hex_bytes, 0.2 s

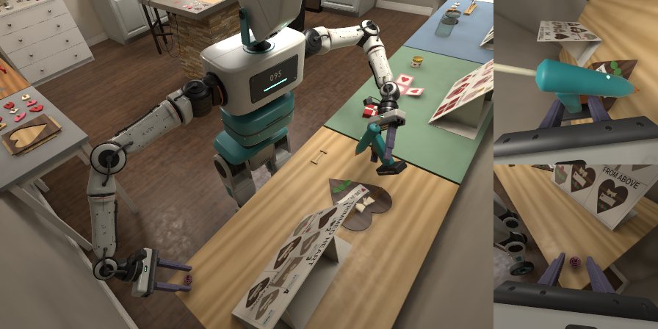R -281 888 296, 70 71 7, 11 0 -99, 54. L 414 745 648, -27 48 -84, -40 74 55, 48. Base. Camera 912, -7 75 66, 100 9 0

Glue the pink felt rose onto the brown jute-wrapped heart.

7FB7FC8047F0802815DA3800800800800800800A2D800800800
